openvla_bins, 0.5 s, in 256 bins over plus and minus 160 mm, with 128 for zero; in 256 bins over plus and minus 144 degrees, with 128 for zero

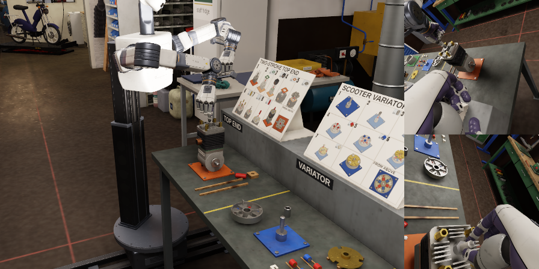R 33 -71 1668, 0 93 38, -20 37 -91, 0, tips 13 38 124, 16 57 125, 7 45 63, -10 43 56, -22 42 51. L 108 -295 2030, 0 93 37, 36 -34 87, 15, tips 17 -26 106, 17 -68 107, 7 -43 74, -10 -40 66, -22 -40 59. Base. Camera 787, -1 -93 -36

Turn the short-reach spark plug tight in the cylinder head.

128 127 128 128 149 137 0 128 128 128 128 128 128 128 128 128 128 128 128 128 128 128 128 128 128 128 128 128 39 128 128 128 128 128 128 128 128 128 128 128 128 128 128 128 128 128 128
